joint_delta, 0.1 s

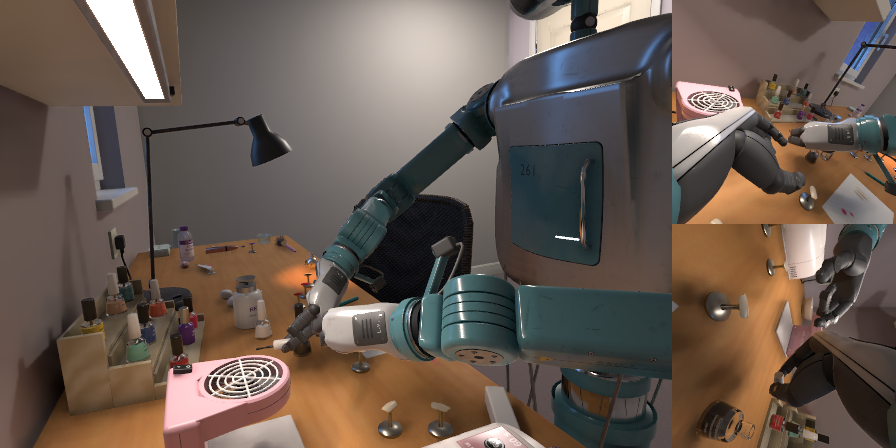R joints 57 23 -73 89 12 -42 -8, 598 -29 55, 67 -18 -72, 29 96 3, 2, tips 15 34 124, 16 59 125, 7 45 62. L joints 35 34 -40 91 88 -35 21, 528 65 103, -15 -87 -47, -99 17 0, 31, tips 15 -15 124, 15 -78 125, 6 -44 74. Torso joints 265. Camera 668 567 339, -25 -95 -17, -96 26 -5

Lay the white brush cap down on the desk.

R459475502464376529511498t501517494i503484494m500500500 L495515508514511493498501t500500500i500500500m500500500
